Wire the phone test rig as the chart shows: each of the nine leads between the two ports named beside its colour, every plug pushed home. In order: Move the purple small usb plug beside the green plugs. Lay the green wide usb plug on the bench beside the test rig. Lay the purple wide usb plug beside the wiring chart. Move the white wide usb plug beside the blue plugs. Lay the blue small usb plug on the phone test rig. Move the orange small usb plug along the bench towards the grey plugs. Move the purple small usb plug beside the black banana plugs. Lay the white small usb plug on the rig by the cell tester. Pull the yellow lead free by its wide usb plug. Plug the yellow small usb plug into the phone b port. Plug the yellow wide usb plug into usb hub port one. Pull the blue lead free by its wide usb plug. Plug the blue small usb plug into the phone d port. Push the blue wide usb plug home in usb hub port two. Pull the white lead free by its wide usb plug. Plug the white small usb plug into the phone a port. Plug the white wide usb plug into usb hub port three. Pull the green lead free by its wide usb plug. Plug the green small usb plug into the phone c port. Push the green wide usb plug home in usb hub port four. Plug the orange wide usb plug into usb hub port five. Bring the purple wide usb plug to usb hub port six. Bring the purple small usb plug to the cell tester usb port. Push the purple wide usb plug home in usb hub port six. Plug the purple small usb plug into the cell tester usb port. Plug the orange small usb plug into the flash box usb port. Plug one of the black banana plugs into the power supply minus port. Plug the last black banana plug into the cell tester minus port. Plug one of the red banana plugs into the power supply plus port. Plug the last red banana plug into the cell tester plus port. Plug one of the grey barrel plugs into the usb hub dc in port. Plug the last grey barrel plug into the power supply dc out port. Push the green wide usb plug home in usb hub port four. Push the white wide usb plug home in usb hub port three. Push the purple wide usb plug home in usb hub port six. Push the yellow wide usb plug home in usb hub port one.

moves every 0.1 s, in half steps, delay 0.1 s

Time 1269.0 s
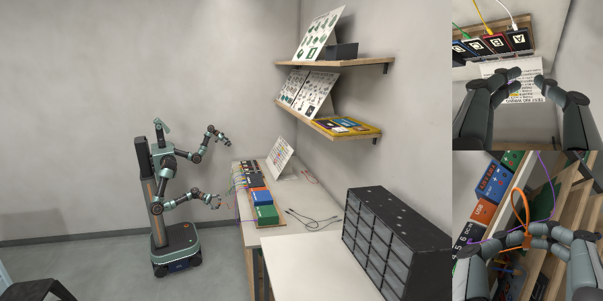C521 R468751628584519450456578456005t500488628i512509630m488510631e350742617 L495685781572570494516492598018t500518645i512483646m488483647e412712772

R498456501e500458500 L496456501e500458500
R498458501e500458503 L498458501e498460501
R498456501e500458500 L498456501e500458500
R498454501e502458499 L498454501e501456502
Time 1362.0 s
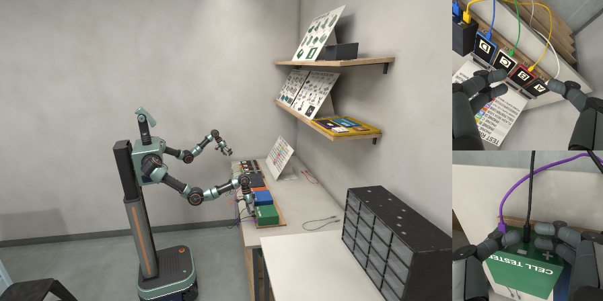C521 R522731562516596476487526596019t500481630i512517630m488517630e435692566 L489698743545589496445532578055t500536634i512465636m488464636e399687721

R484438503 L468498537498498488500
R484428503501500502500 L468496537501498489500
R502424524512496498500 L467496535501498489500
R521428550524494498500 L467496533501498489500
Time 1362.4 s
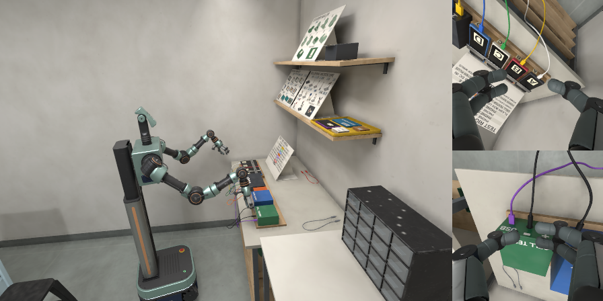C521 R520718564517596478486525596020t500481630i512518630m488518630e437691566 L483698751553585496447536577055t500536634i512464636m488464636e389690729

R528434571533494499500 L468498534502498490500
R524440582536494499500 L467498535502498490500
R513454588537494503500 L467496533504496492500
R505462590536496506500 L464496532504496492500
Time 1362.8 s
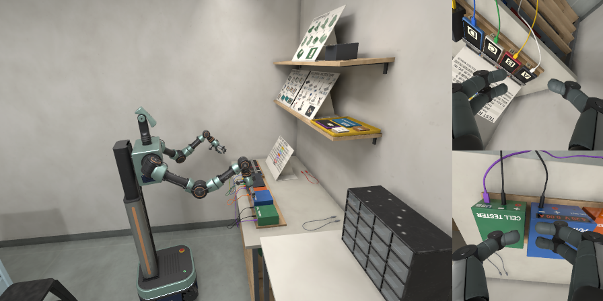C521 R526705580518598501482502598020t500481630i512518630m488518630e443682569 L476698758559581499448539576055t500536634i512464636m488464636e378691737

R496470592535498510500 L466496531503498495500
R490476594534498513500 L466498531503498495500
R484480597534496516500 L466498531505496496500
R478480596533496517500 L465498529505496496500
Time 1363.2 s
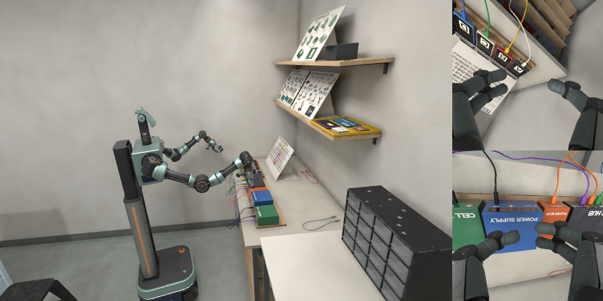C521 R525699601509596526481476595020t500481630i512518630m488518630e447675574 L470698765562578502448539576055t500536634i512464636m488464636e367690744

R472478594531494518500 L465498529505498496500
R467478595532492520500 L464498532506498498500
R463476593531492521500 L464498532507496499500
R462472592529490520500 L466496531507496499500
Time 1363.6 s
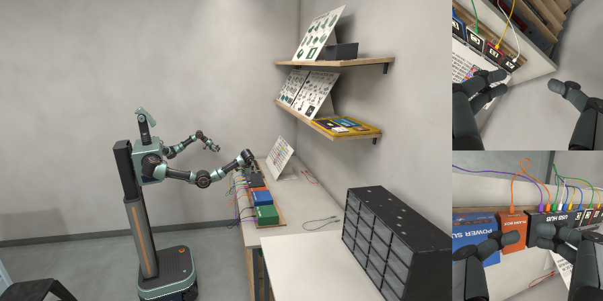C521 R519695622494588547482453587020t500481630i512518630m488518630e448671580 L463698772563577507447537576055t500536634i512464636m488464636e356686751

R458468587528488518500 L466496531507496499500
R455464587528488518500 L467496533506496501500
R453458581528486518500 L467496533507496502500
R455458574527484517500 L469496528507498502500
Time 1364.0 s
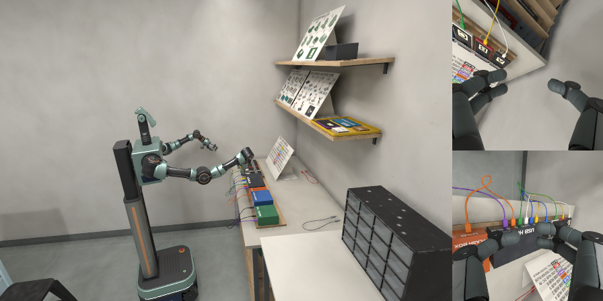C521 R510688641478575562483435574020t500481630i512518630m488518630e448668586 L456697779563577512445533576055t500536634i512464636m488464636e346679756

R471472543516490510500 L480496517504498502500
R487488513507496505500
hold
hold
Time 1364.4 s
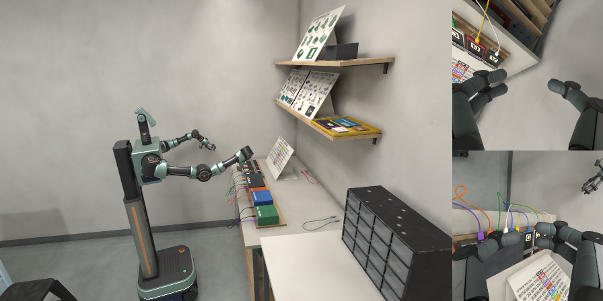C521 R505683650470567567483427566020t500481630i512518630m488518630e448665590 L453697783562577515443531577055t500536634i512464636m488464636e342674758

hold
hold
L496498498
R496500495
R496500495
